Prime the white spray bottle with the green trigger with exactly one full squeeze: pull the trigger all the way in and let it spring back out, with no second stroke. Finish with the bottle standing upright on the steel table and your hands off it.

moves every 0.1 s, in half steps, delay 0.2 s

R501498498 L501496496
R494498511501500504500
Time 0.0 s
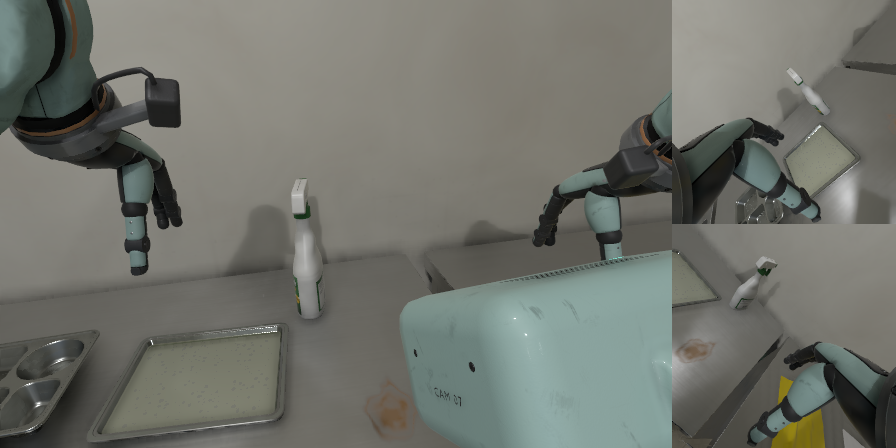C523 R555550334500600500486500599081t513490603i518589604m503590605e628534311 L454536330500600500514500401080t513510603i518411604m503410605e418546275

R484500528500500511500e492520535
R472504550502502520500e488534553 L503498499
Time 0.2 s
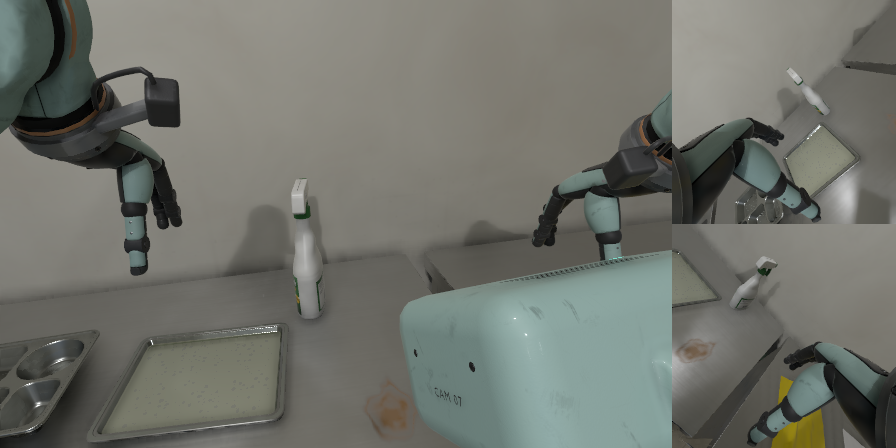C523 R554550335499600500486500599081t513490603i518589604m503590605e628534312 L454536330500600500514500401080t513510603i518411604m503410605e418546275

R460508571501502528500e487540557
R457508580502500530500
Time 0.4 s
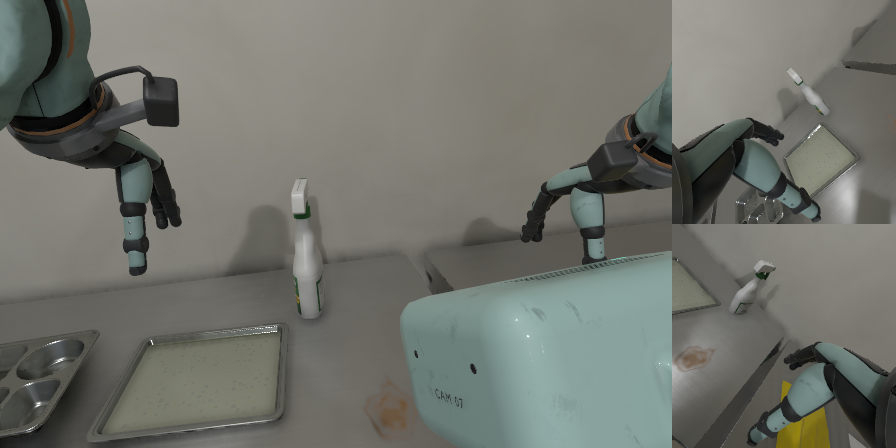C523 R551551341492600500486498599081t513490603i518589604m503590605e626538317 L454536330500600500514500401080t513510603i518411604m503410605e418546275

R455506580502502530500
R454506577501502532500
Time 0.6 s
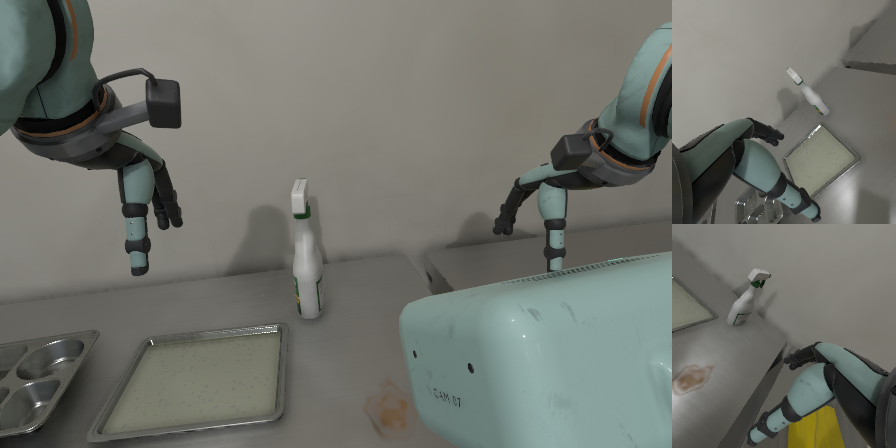C523 R546552350481598500487497599081t513490603i518589604m503590605e625542323 L454536331500600500514500401080t513510603i518411604m503410605e418546275

R453508579503502533500
R453510581503502533500
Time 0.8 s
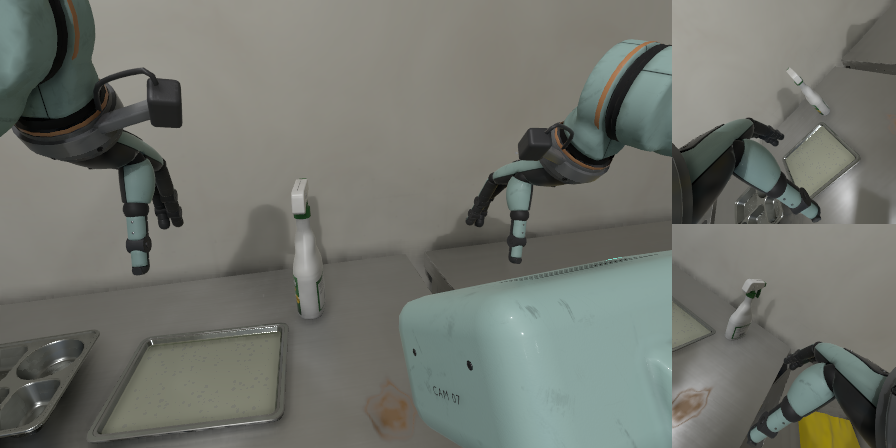C523 R540553359470595500488496599081t513490603i518589604m503590605e622546328 L454536330500600500514500401080t513510603i518411604m503410605e418546275

R451510580503500533500
R451510578503502533500
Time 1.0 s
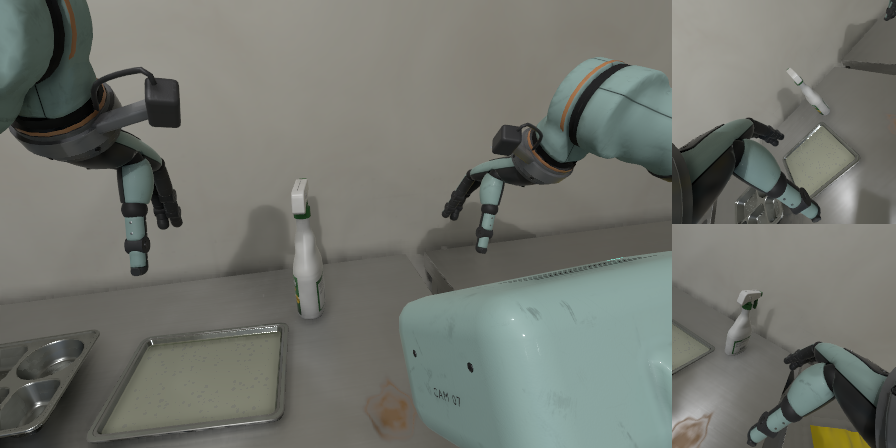C523 R534554368459591501489494599081t513490603i518589604m503590605e620550333 L454536330500600500514500401080t513510603i518411604m503410605e418546275

R451510578503502533500
R451508578503502533500 L501496496
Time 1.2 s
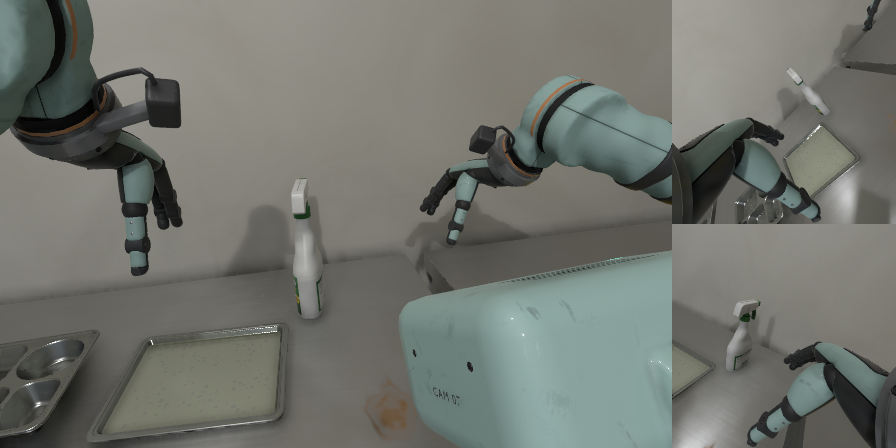C523 R528555377448586501490493599081t513490603i518589604m503590605e617555337 L454536330500600500514500401080t513510603i518411604m503410605e418546275

R450510578503502533500
R448510575505502535500
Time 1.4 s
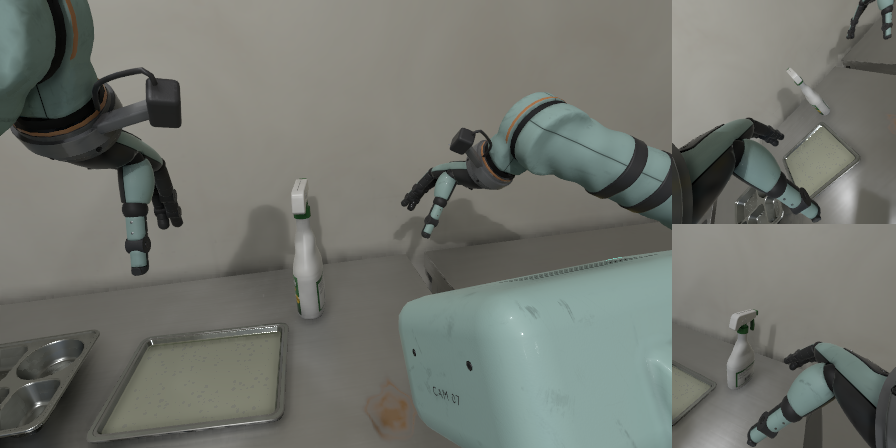C523 R522556386439579502492492599081t513490603i518589604m503590605e613560341 L454536330500600500514500401080t513510603i518411604m503410605e418546275

R448512575504504537500
R448512571504504537500
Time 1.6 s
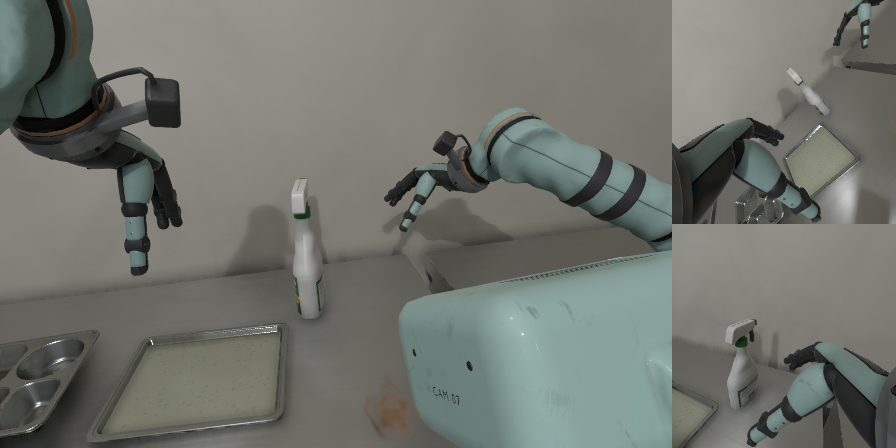C523 R516558395429571502493490599081t513490603i518589604m503590605e609565344 L454536330500600500514500401080t513510603i518411604m503410605e418546275

R449512567505502535500
R450510563503502535500
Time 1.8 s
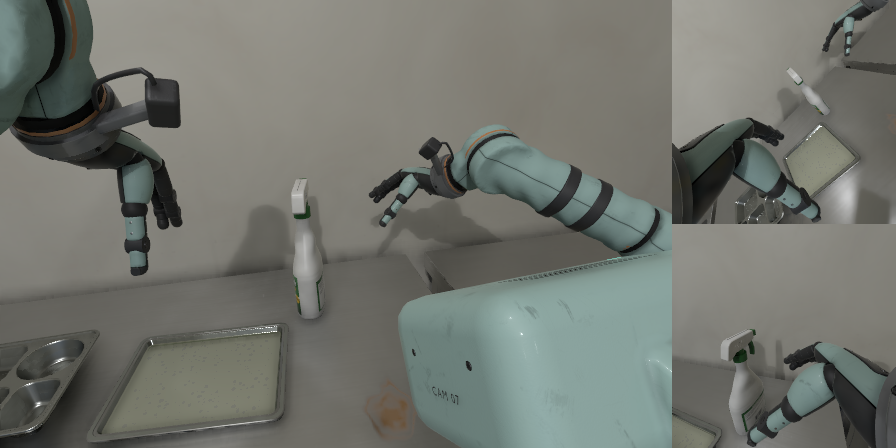C523 R510559403420560503496489599081t513490603i518589604m503590605e604570347 L454536330500600500514500401080t513510603i518411604m503410605e418546275

R452512558502502537500
R458510547503504535500
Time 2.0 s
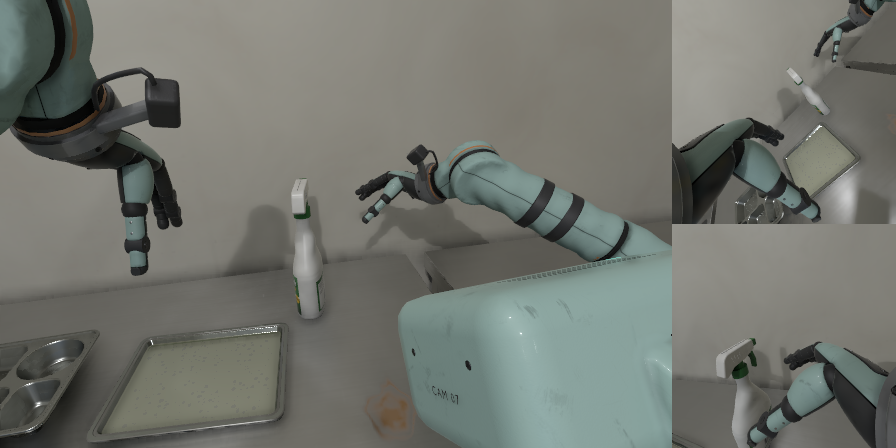C523 R504560411414550504497488599081t513490603i518589604m503590605e598575349 L454536330500600500514500401080t513510603i518411604m503410605e418546275

R464508536503504529500
R472504526502502524500
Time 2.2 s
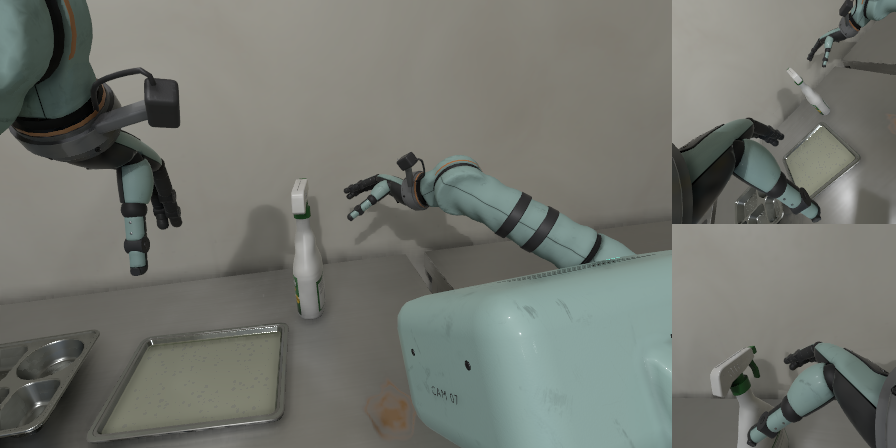C523 R499561416408539505500488599081t513490603i518589604m503590605e593579351 L454536330500600500514500401080t513510603i518411604m503410605e418546275

R480502516502502518500
R489500507502502511500
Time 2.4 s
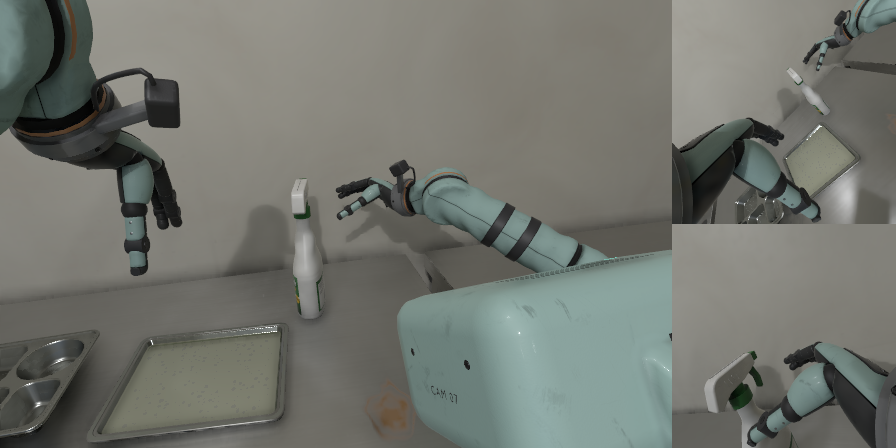C523 R495562420405530505501488599081t513490603i518589604m503590605e589582351 L454536330500600500514500401080t513510603i518411604m503410605e418546275

hold
hold
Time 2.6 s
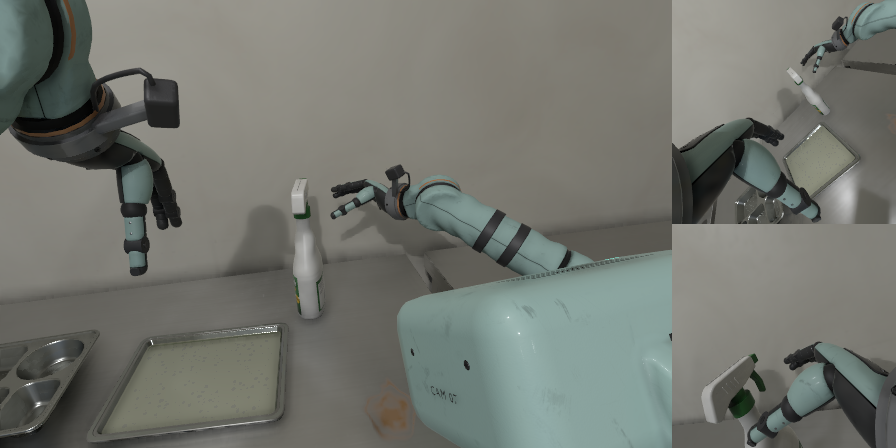C523 R493562421404526506502487599081t513490603i518589604m503590605e587583351 L453536330500600500514500401080t513510603i518411604m503410605e418546275

hold
hold
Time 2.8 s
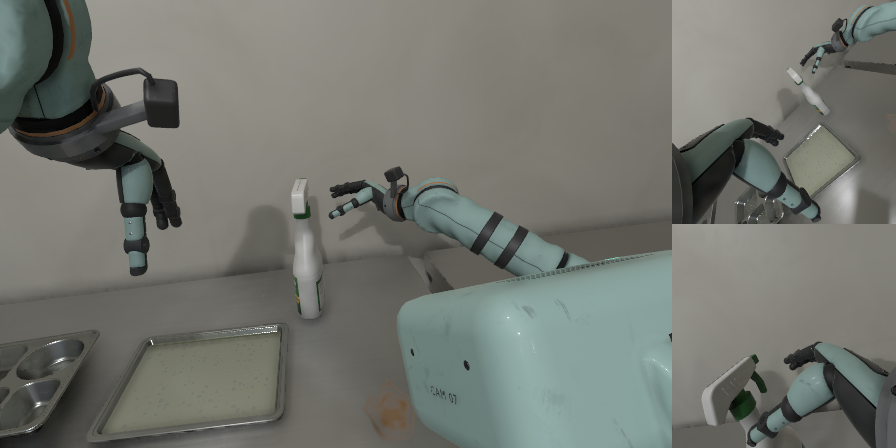C523 R493562421404526506503487599081t513490603i518589604m503590605e587583351 L454536330500600500514500401080t513510603i518411604m503410605e418546275

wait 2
R504494495
R505492493
hold
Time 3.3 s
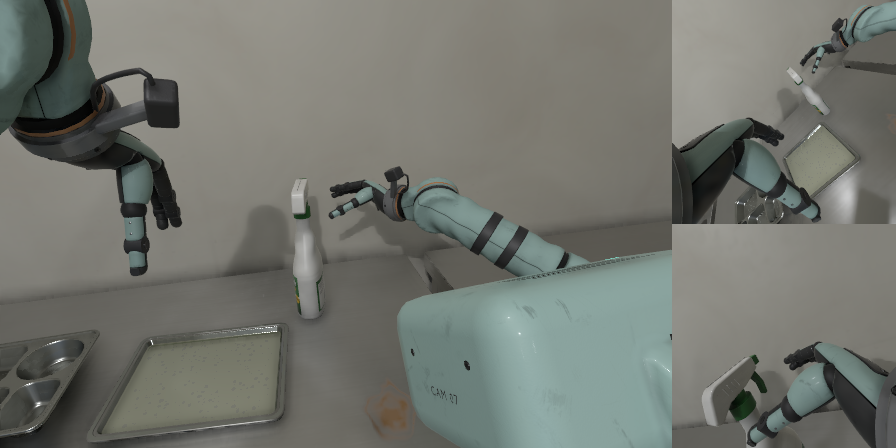C523 R493562421404526506503487599081t513490603i518589604m503590605e587583351 L453536330500600500514500401080t513510603i518411604m503410605e418546275

hold
R499498496
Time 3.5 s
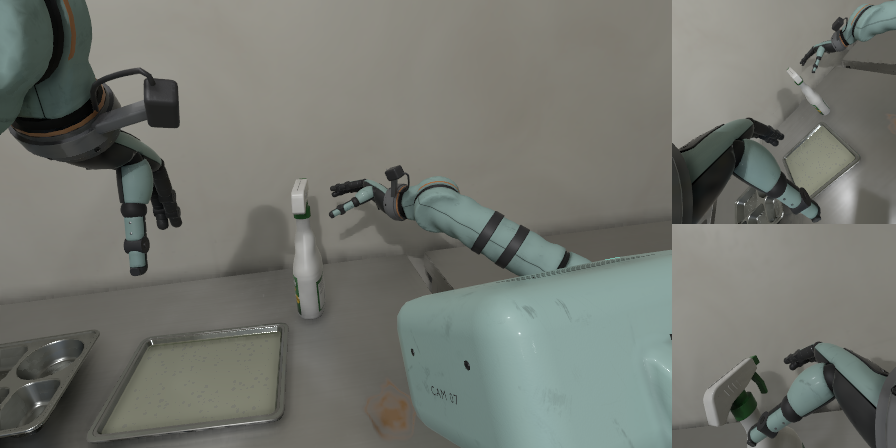C523 R493562421404526506503487599081t513490603i518589604m503590605e588583351 L454536330500600500514500401080t513510603i518411604m503410605e418546275

R485502495
R470506496
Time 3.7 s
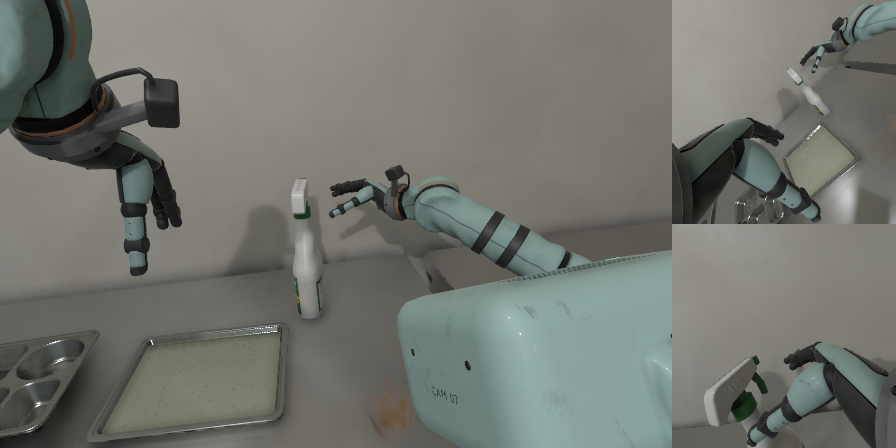C523 R493562421404526506503487599081t513490603i518589604m503590605e587583351 L454536330500600500514500401080t513510603i518411604m503410605e418546275

R457508496
R455510495
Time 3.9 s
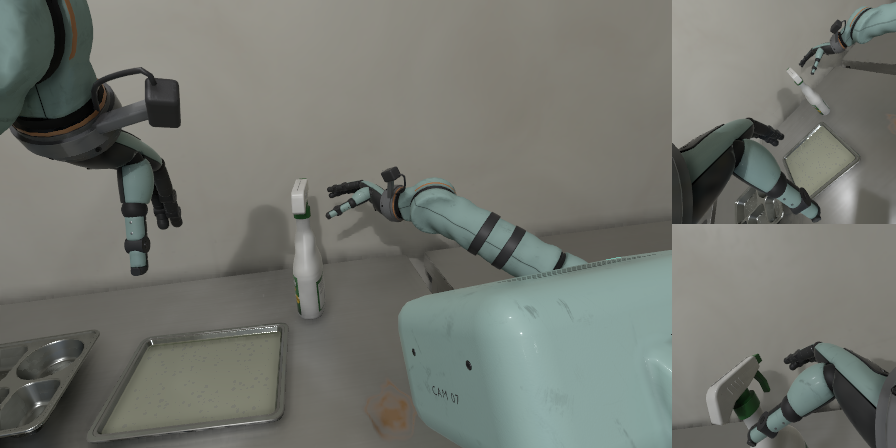C523 R490563421403526506503487599081t513490603i518589604m503590605e584583351 L454536330500600500514500401080t513510603i518411604m503410605e418546275

R459508496
R467506497
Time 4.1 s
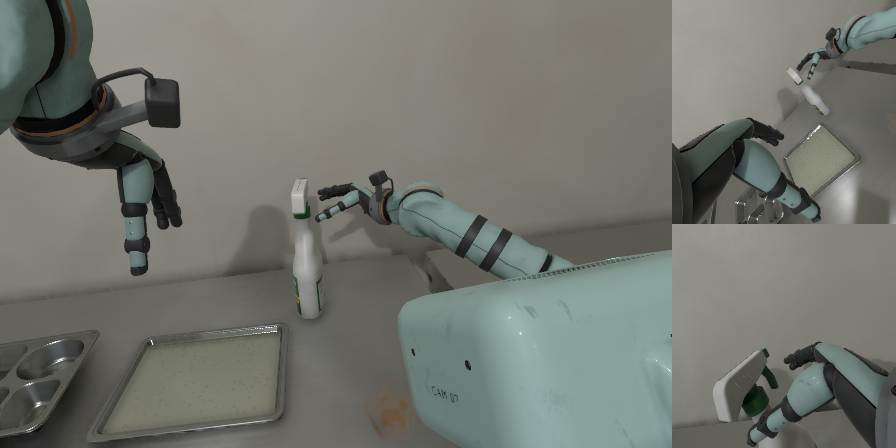C523 R484564421404526506502487599081t513490603i518589604m503590605e579583350 L453536330500600500514500401080t513510603i518411604m503410605e418546275

R478504497
R486502497
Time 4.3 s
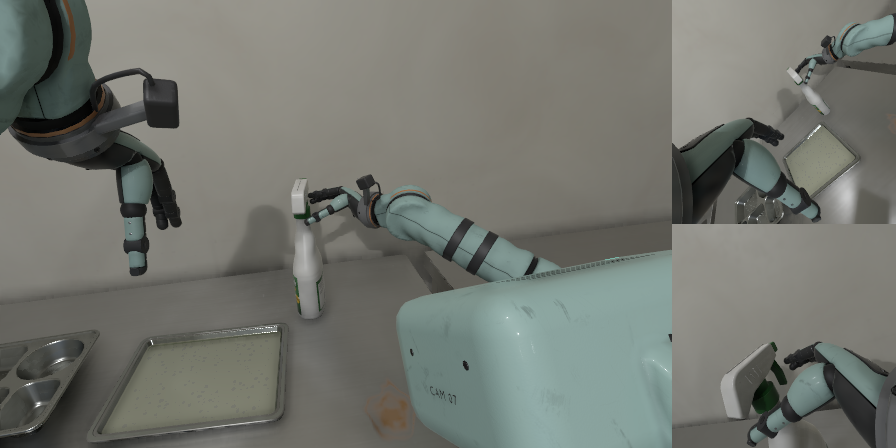C523 R480565421404526506502487599081t513490603i518589604m503590605e574583349 L453536330500600500514500401080t513510603i518411604m503410605e418546275

R492500497
R497498497
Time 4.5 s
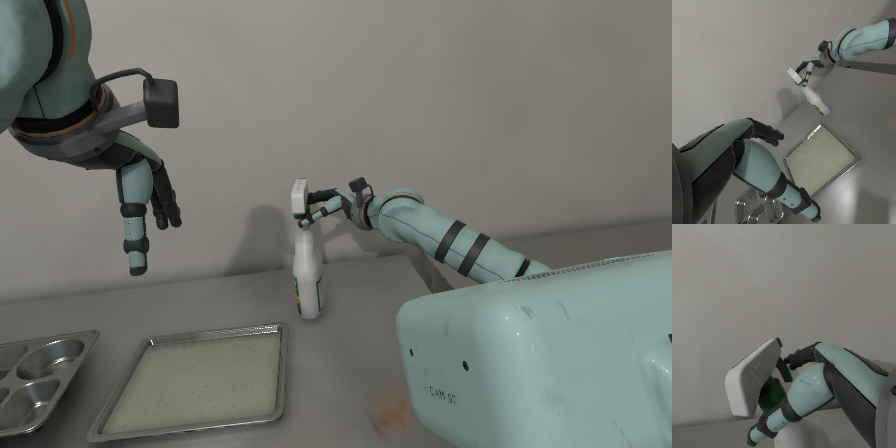C523 R478566421404526506502487599081t513490603i518589604m503590605e572583348 L454536330500600500514500401080t513510603i518411604m503410605e418546275

hold
hold
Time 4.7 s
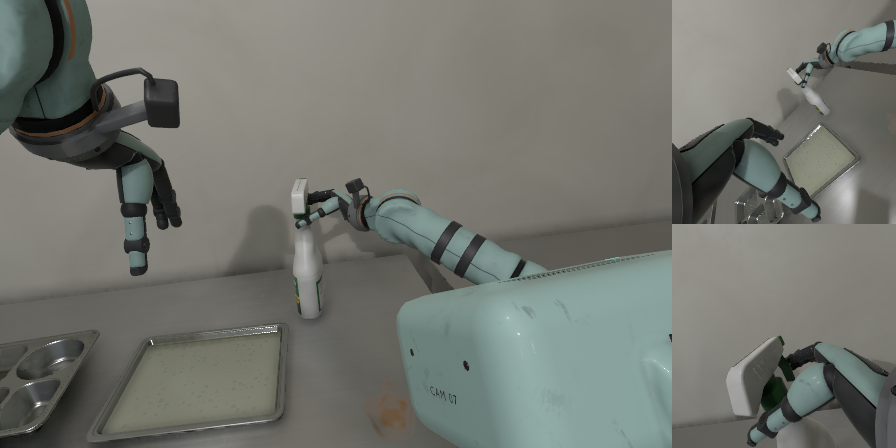C523 R477566421403526506503487599081t513490603i518589604m503590605e571583348 L454536330500600500514500401080t513510603i518411604m503410605e418546275

hold
hold
hold
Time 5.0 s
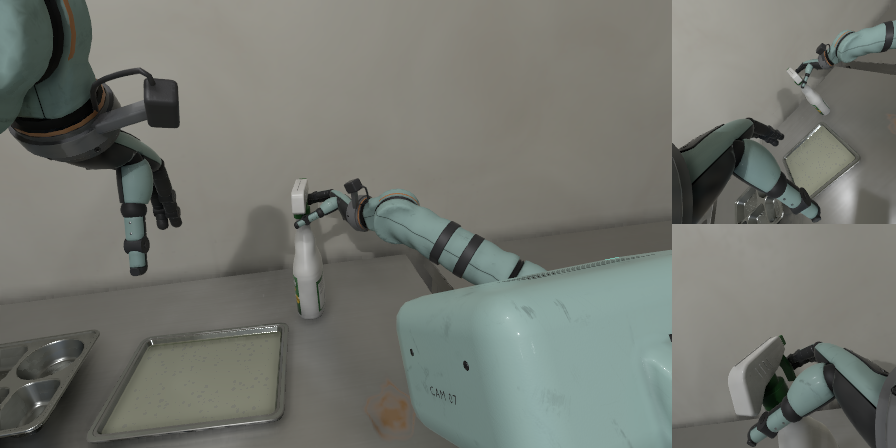C523 R477566421404526506503487599081t513490603i518589604m503590605e571583348 L454536330500600500514500401080t513510603i518411604m503410605e418546275

R506498494
hold
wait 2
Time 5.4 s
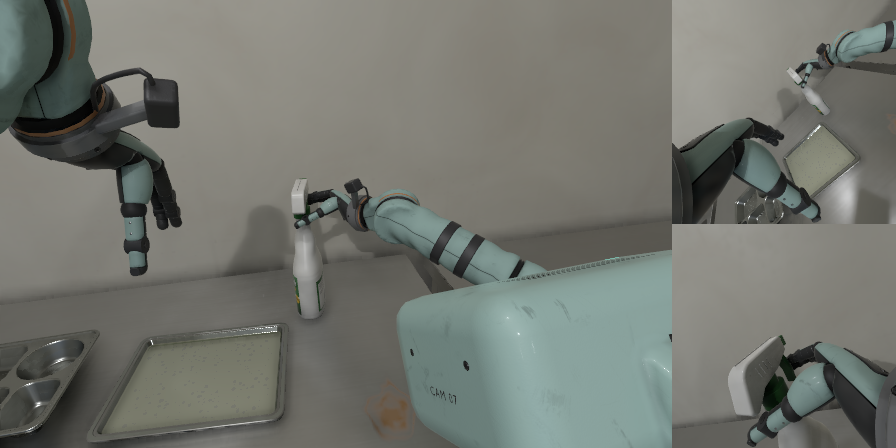C523 R477566421404526506503487599081t513490603i518589604m503590605e571583348 L453536330500600500514500401080t513510603i518411604m503410605e418546275

Rt500505501i500495501m500494500
Rt500511501i500489501m500489500
Ri500488501m500488500
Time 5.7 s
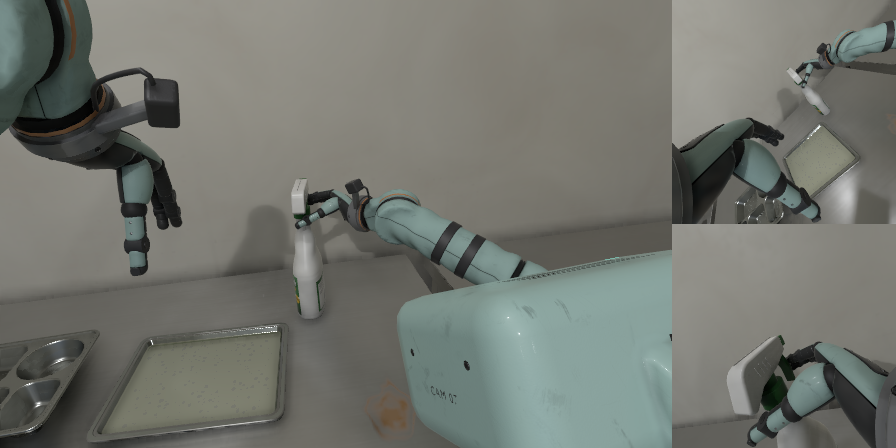C523 R477566421404526506503487599081t513490603i518589604m503590605e571583348 L454536330500600500514500401080t513510603i518411604m503410605e418546275

Rt500512500i500488500m500488500
Rt500512500i500501500m500488500
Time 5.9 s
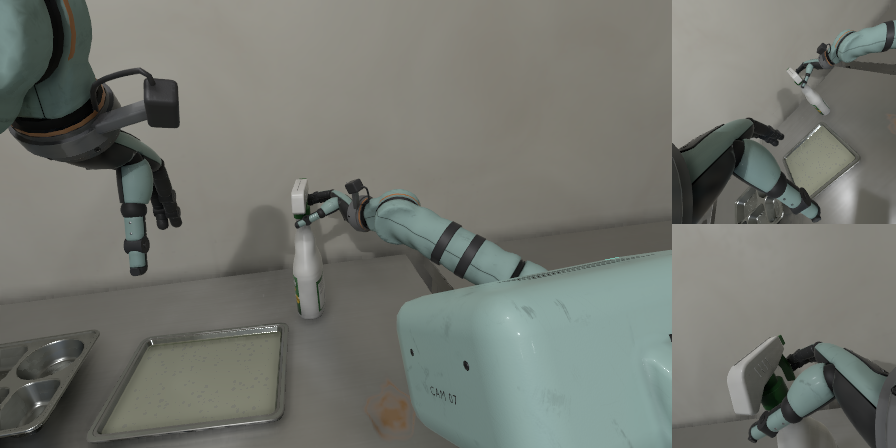C523 R477566421404526506503487599073t513497605i518581606m503582605e571583348 L454536330500600500514500401080t513510603i518411604m503410605e418546275

Rt500512500m500488500
Rt500502500i500499500m500498500
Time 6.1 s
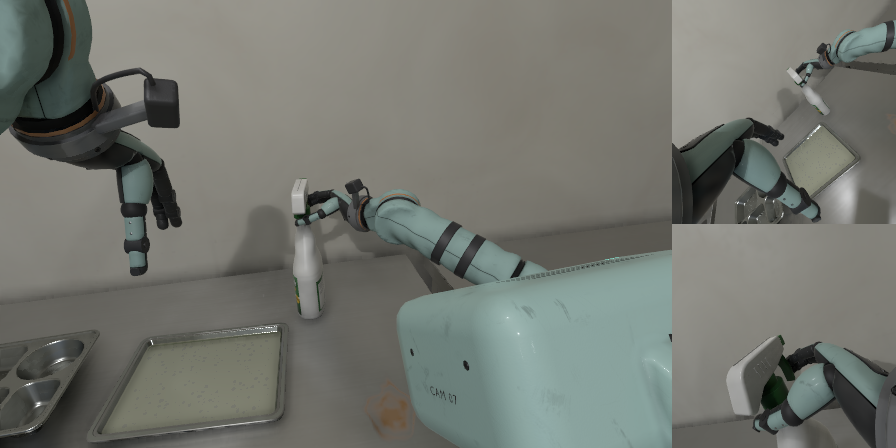C523 R477566421404526506503487599061t513503604i518577605m503575605e571583348 L454536330500600500514500401080t513510603i518411604m503410605e418546275

Rt501511500i500490500m500496499
Rt501523498i499482500m500492499
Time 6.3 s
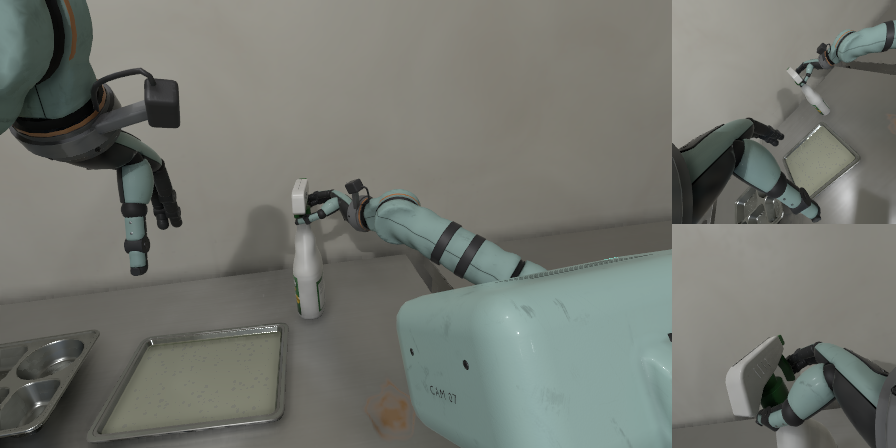C523 R477566421404526506503487599058t513506604i518580605m503574606e571583348 L454536330500600500514500401080t513510603i518411604m503410605e418546275

Rt502532494i499479499m500488498
hold
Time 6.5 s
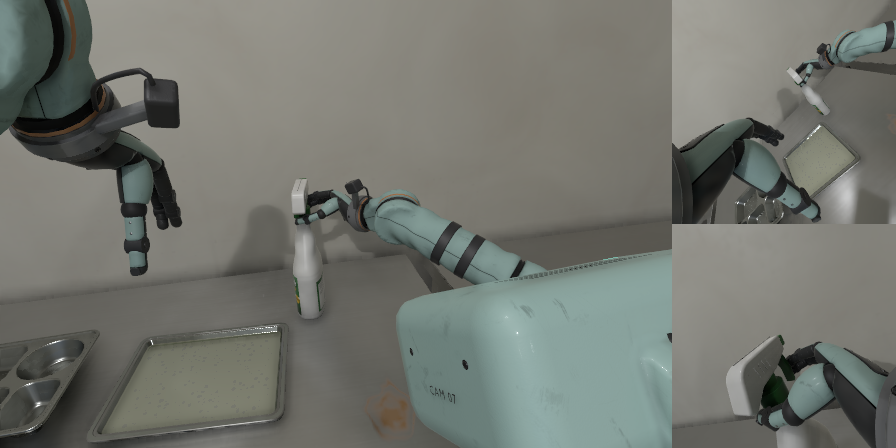C523 R477566421404526506503487599057t513506605i518577605m503574605e571583348 L454536330500600500514500401080t513510603i518411604m503410605e418546275

Rt503530492i500478497m501490498
Rt503528492i501476496m501491498
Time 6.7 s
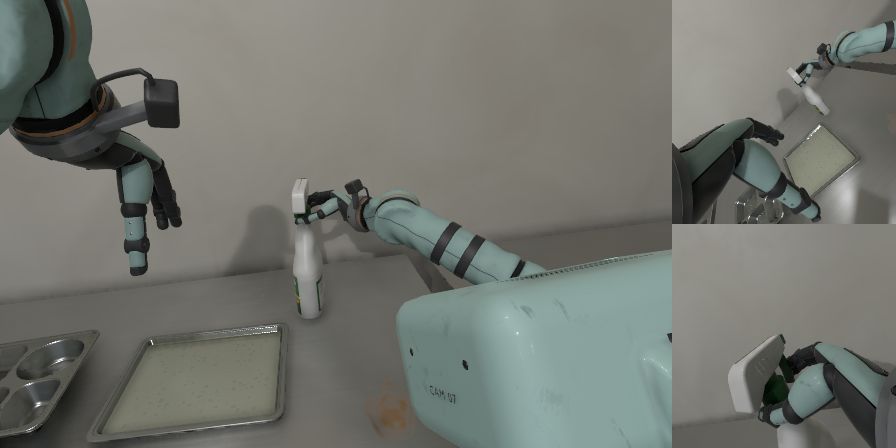C523 R477566421404526506503487599045t512513605i517573606m503567605e571583348 L453536330500600500514500401080t513510603i518411604m503410605e418546275

Rt505527492i501475496m501490498
hold
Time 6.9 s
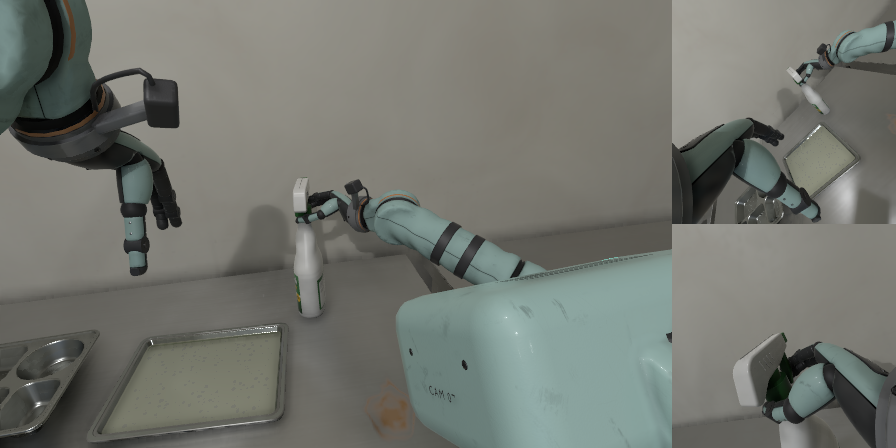C523 R477567421404526506503487599041t510515604i517572605m503565604e571583348 L453536331500600500514500401080t513510603i518411604m503410605e418546275

hold
R505492493
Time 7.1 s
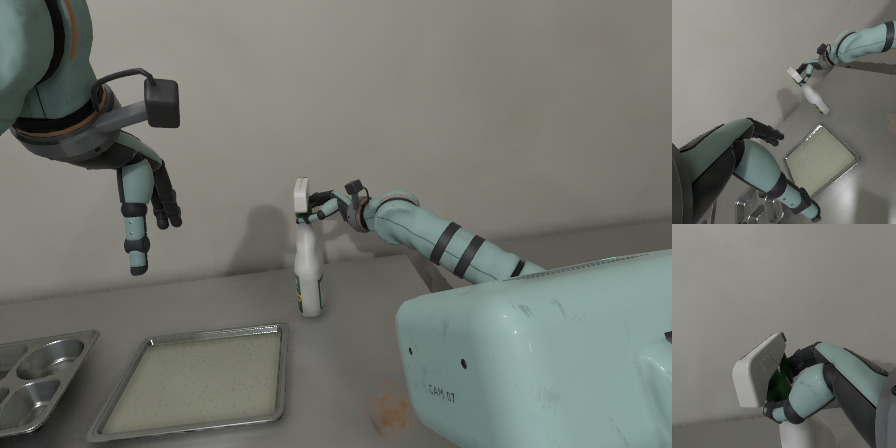C523 R477567421404526506503487599041t511515604i517571605m504564604e572583348 L453536331500600500514500401080t513510603i518411604m503410605e418546275

R505490491t506529492i499478496m500493499
hold
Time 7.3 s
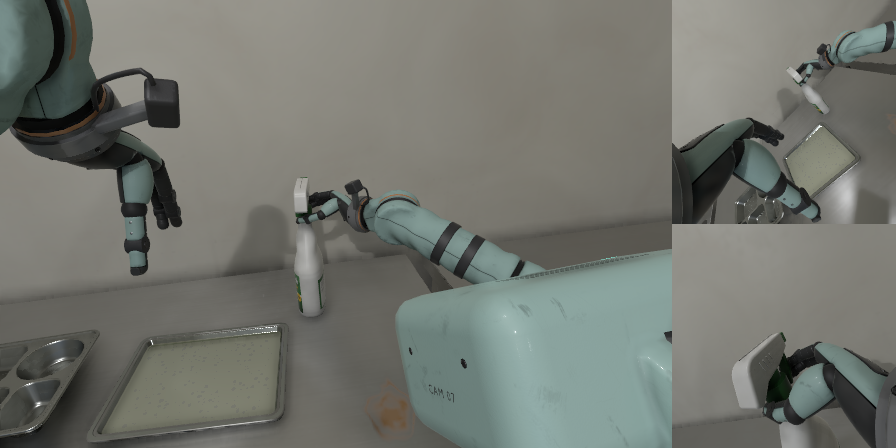C523 R477566421404526506503487599040t510514604i518571605m504564604e571583348 L453536331500600500514500401080t513510603i518411604m503410605e418546275

R505492491t507523494i500482497m500495499
Rt508522495i500483498
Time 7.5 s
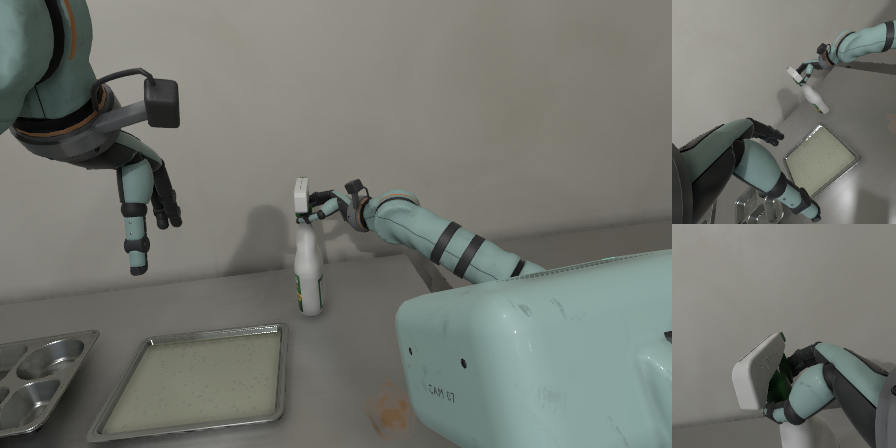C523 R477566421404526506503487599040t509514604i517571605m504564605e572583348 L453536331500600500514500401080t513510603i518411604m503410605e418546275

Rt508520496i500484498
Rt507518497i500486499m500496499
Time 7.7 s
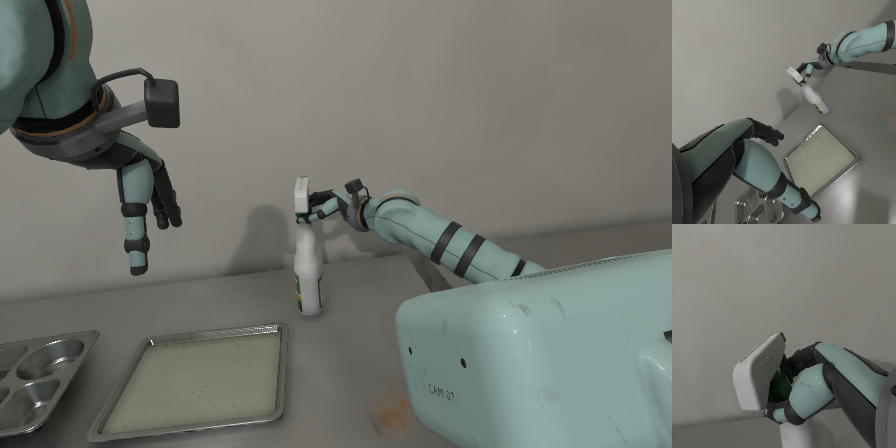C523 R477566421404526506503487599041t510514604i517571605m504564605e572583348 L453536331500600500514500401080t513510603i518411604m503410605e418546275

R504492495t502508499i500494500m500498500
R505492498t499500500i501500500m500501500
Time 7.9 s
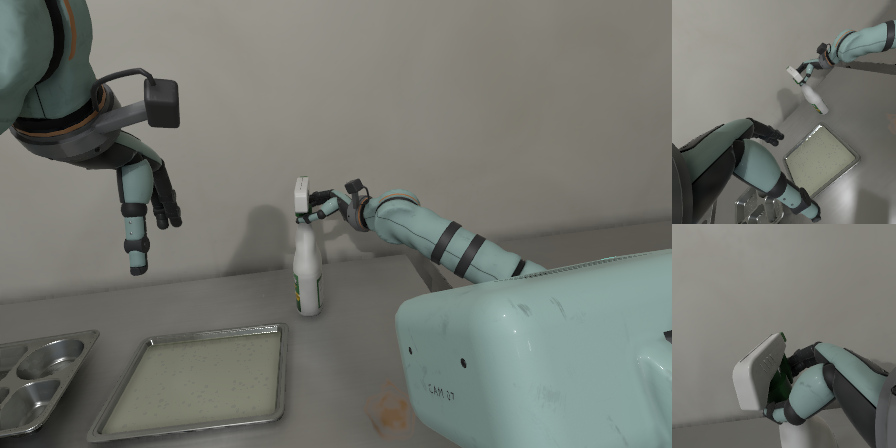C523 R477566421404526506503487599041t510514604i517571605m504564605e572583348 L453536331500600500514500401080t513510603i518411604m503410605e418546275

Rt499500500i500501500
R503494497t501502500i500501500m500500499
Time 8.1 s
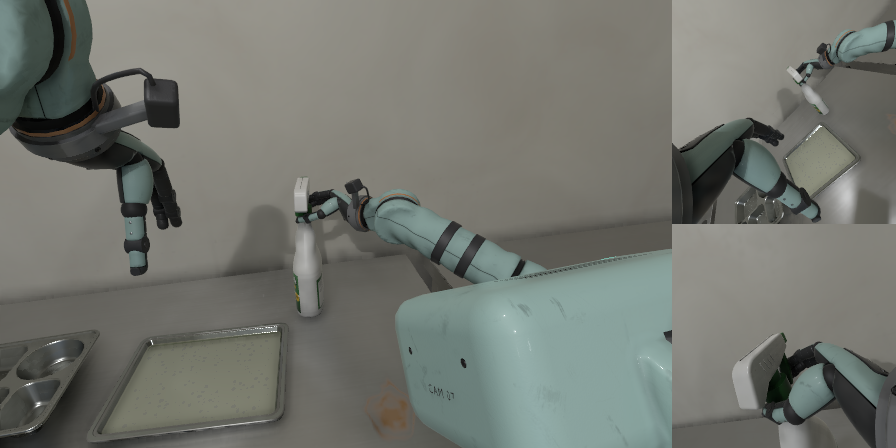C523 R477566421404526506503487599044t510512604i517572605m503565605e571583348 L453536331500600500514500401080t513510603i518411604m503410605e418546275

R504496499t502504500i500501500m501499499
Rt502502500i500503500m501501500
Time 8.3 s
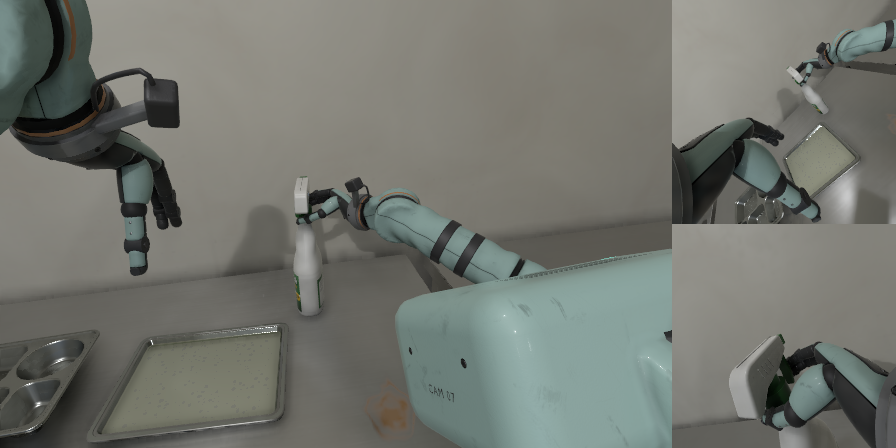C523 R477565421403525506503487599053t508506604i517574605m503570605e571582348 L454536330500600500514500401080t513510603i518411604m503410605e418546275

R505496498t504495500i500508500m501506500
R505496498t506489500i500512499m501512499
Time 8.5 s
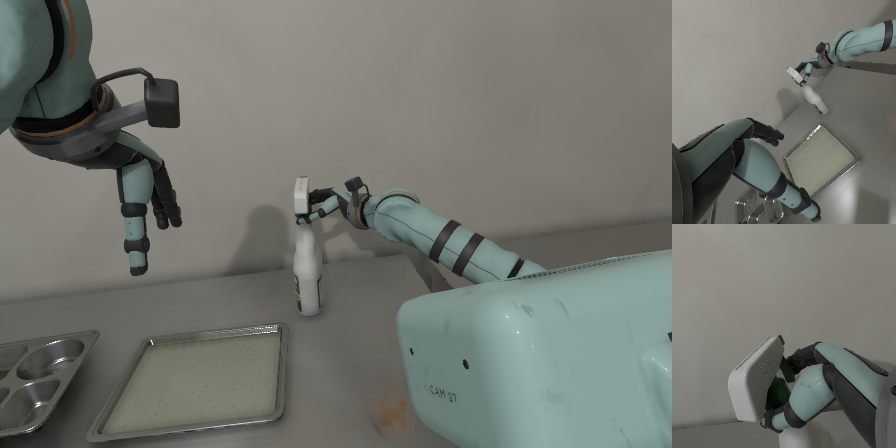C523 R477565422403526506503487599056t508505604i517576605m503572605e570582348 L454536330500600500514500401080t513510603i518411604m503410605e418546275

R505496498t506482499i500511499m500519499
R505496498t503486499m500519498
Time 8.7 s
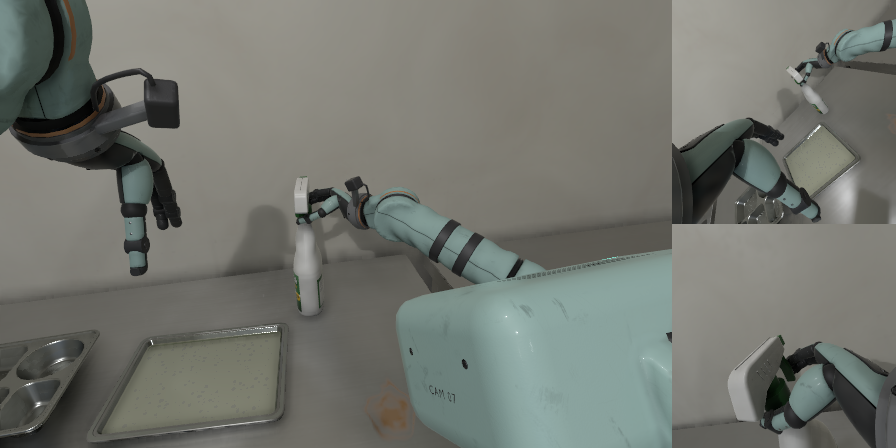C523 R477565422404526506503487599062t510503604i517581605m504576605e570582348 L453536330500600500514500401080t513510603i518411604m503410605e418546275

R514494496t500494499m500511499
R525494496m500501500
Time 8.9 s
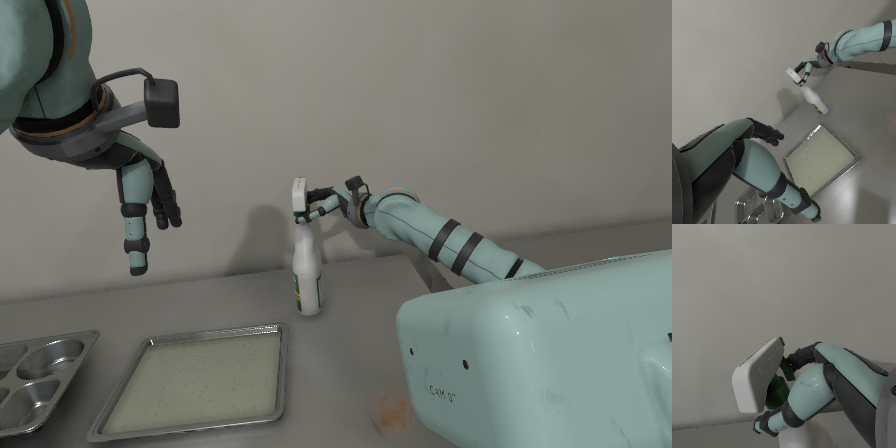C523 R477565422404526506503487599081t513492604i518589604m504588605e569582348 L454536330500600500514500401080t513510603i518411604m503410605e418546275

R541488493m500495501
R556482490e557500512
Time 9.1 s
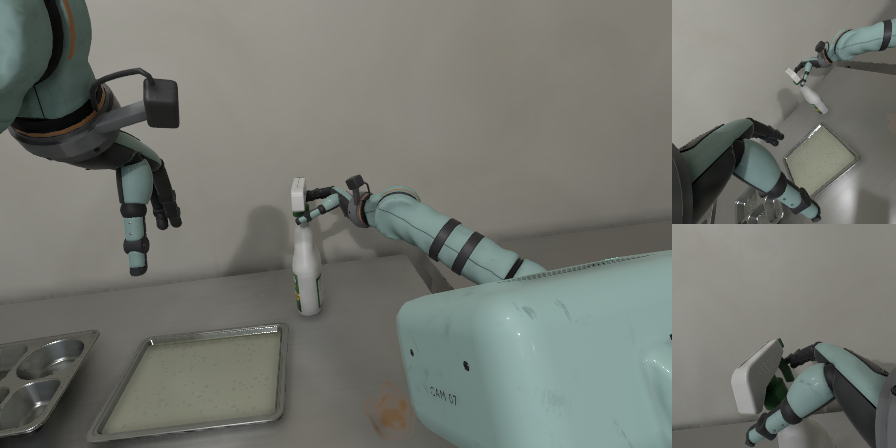C523 R479565423404526506503487599081t513489603i518590604m504595604e572582348 L453536330500600500514500401080t513510603i518411604m503410605e418546275

R568480481
R570480469
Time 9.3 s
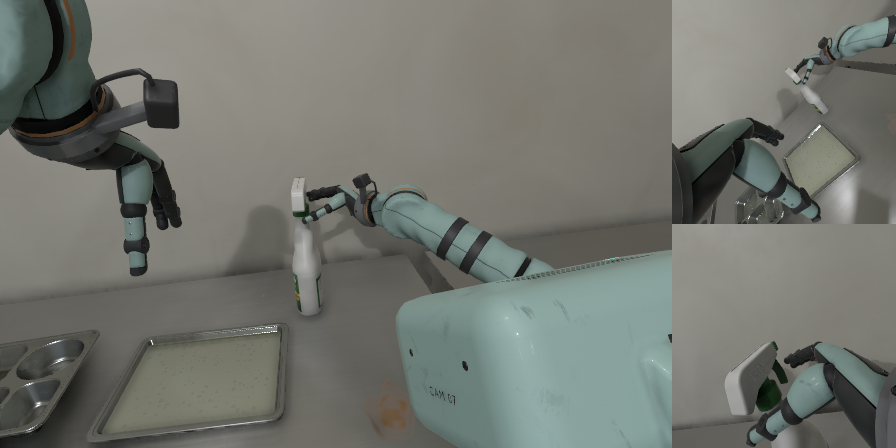C523 R483564422404525506503487599081t513489603i518589604m504592605e579582350 L453536331500600500514500401080t513510603i518411604m503410605e418546275

R565482453
R558484442
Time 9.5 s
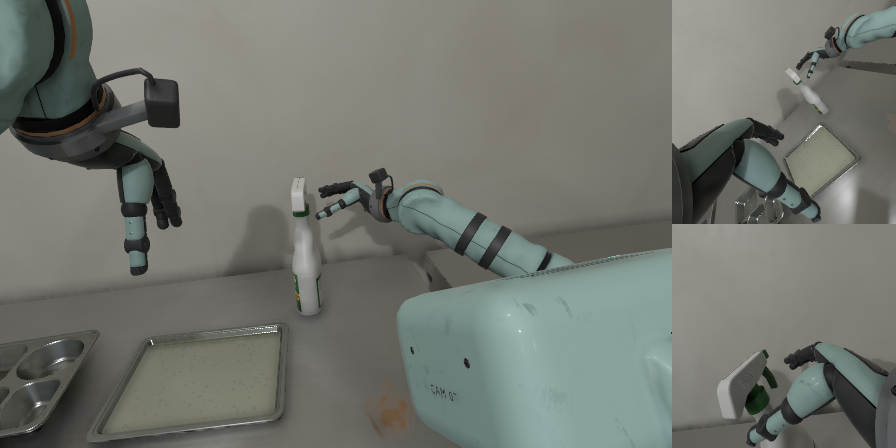C523 R491562420404525507503487599081t513489603i518589604m504590605e588583351 L454536330500600500514500401080t513510603i518411604m503410605e418546275

R546488442
R531492447
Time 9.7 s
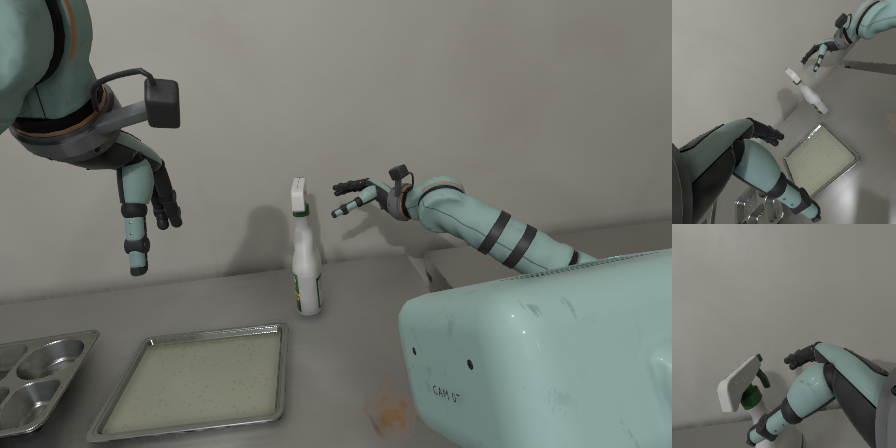C523 R498560415404525507504487599081t513489603i518589604m504590605e597584351 L454536330500600500514500401080t513510603i518411604m503410605e418546275

R518494460
R511496474
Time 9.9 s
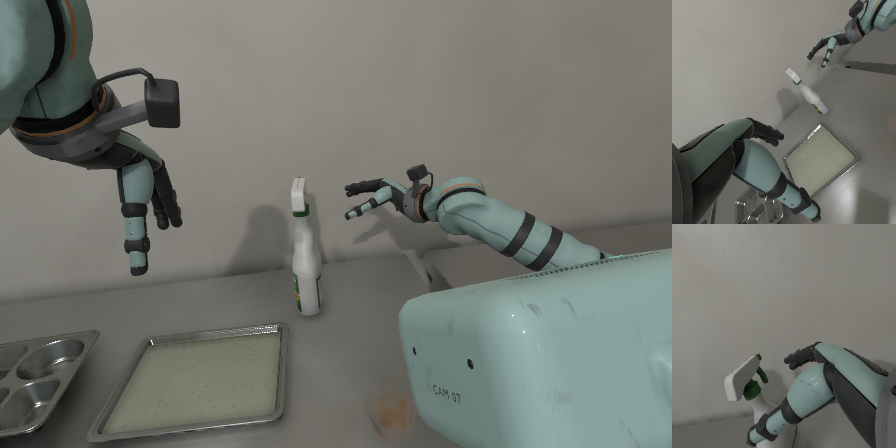C523 R502559409404525507504487599081t513489603i518589604m504590605e603584350 L454536330500600500514500401080t513510603i518411604m503410605e418546275

R505496485
hold
